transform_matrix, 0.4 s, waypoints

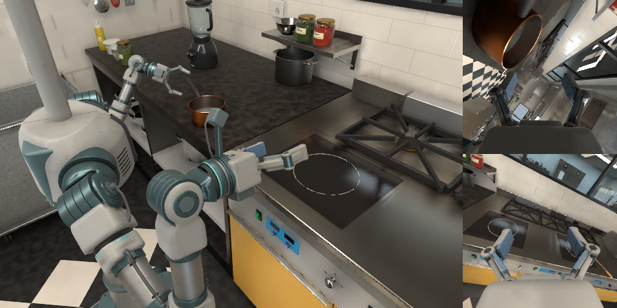R 391 -383 1320, 96 26 -7, 27 -87 42, 96. L 405 464 1105, 76 -57 -33, 54 26 80, 83. Base. Camera 147 -785 1654, 27 76 -59, 93 -37 -4
right matrix: -0.049 0.269 0.962 0.391 0.423 -0.867 0.264 -0.383 0.905 0.420 -0.071 1.320; gripper: 0.096
left matrix: 0.371 0.539 0.756 0.405 0.782 0.257 -0.568 0.464 -0.500 0.802 -0.327 1.105; gripper: 0.083
base: 0.000 0.000 0.000

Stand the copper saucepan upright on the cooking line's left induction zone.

right matrix: -0.048 0.268 0.962 0.391 0.423 -0.867 0.263 -0.383 0.905 0.420 -0.072 1.320
left matrix: 0.296 0.667 0.684 0.412 0.935 -0.058 -0.349 0.513 -0.193 0.743 -0.641 1.080; gripper: 0.078
